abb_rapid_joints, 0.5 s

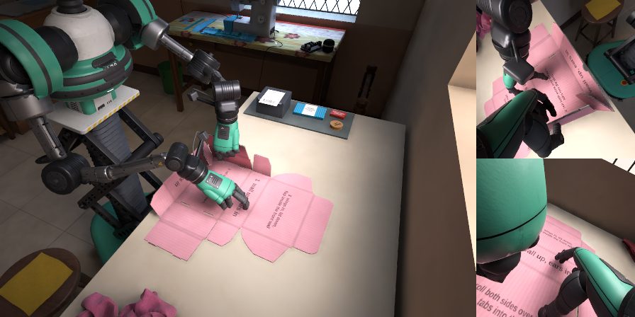R joints 19 13 -20 100 13 -67 28, 543 -98 17, 5 25 -97, 100 -2 4, 96, tips 15 -10 123, 24 104 125, 7 104 126, -10 40 66, -21 39 59. L joints 62 10 -56 79 51 -104 -31, 482 28 101, -4 57 -82, -8 82 57, 4, tips 17 -32 107, 18 -59 107, 7 -43 69, -10 -43 63, -21 -40 55. Torso joints 274. Base. Camera 805 -620 697, -30 69 -66, 91 40 0
T_ROB_R: MoveAbsJ [19.2,12.6,-19.9,99.7,13.0,-66.5,28.4], vmax, fine, tool0;
T_ROB_R: g_MoveTo 96.0;
T_ROB_R: Set_thumb [14.5,-9.5,122.7];
T_ROB_R: Set_index [23.8,103.9,124.7];
T_ROB_R: Set_middle [6.9,103.8,125.6];
T_ROB_R: Set_ring [-10.0,40.0,65.7];
T_ROB_R: Set_little [-21.3,38.8,59.4];
T_ROB_L: MoveAbsJ [62.0,9.9,-56.2,79.0,51.4,-103.8,-31.4], vmax, fine, tool0;
T_ROB_L: g_MoveTo 4.1;
T_ROB_L: Set_thumb [16.9,-31.7,107.5];
T_ROB_L: Set_index [18.4,-59.0,107.1];
T_ROB_L: Set_middle [6.7,-42.7,68.9];
T_ROB_L: Set_ring [-10.0,-42.6,62.9];
T_ROB_L: Set_little [-21.2,-39.7,55.1];
Set_torso [273.5];
Set_base [0.0,0.0,0.0];

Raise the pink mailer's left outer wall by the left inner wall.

T_ROB_R: MoveAbsJ [18.8,12.2,-20.2,98.1,13.0,-65.8,28.6], vmax, fine, tool0;
T_ROB_R: g_MoveTo 83.7;
T_ROB_R: Set_thumb [19.3,-6.5,123.6];
T_ROB_R: Set_index [23.6,103.4,124.8];
T_ROB_R: Set_middle [4.8,100.2,126.4];
T_ROB_R: Set_ring [-10.1,40.0,65.8];
T_ROB_R: Set_little [-20.9,38.9,59.5];
T_ROB_L: MoveAbsJ [57.9,16.0,-50.2,85.1,55.7,-100.2,-33.4], vmax, fine, tool0;
T_ROB_L: g_MoveTo 10.8;
T_ROB_L: Set_thumb [18.1,-27.3,105.9];
T_ROB_L: Set_index [17.4,-65.9,107.4];
T_ROB_L: Set_middle [6.7,-43.4,73.7];
T_ROB_L: Set_ring [-10.0,-39.3,67.0];
T_ROB_L: Set_little [-21.4,-39.3,59.8];
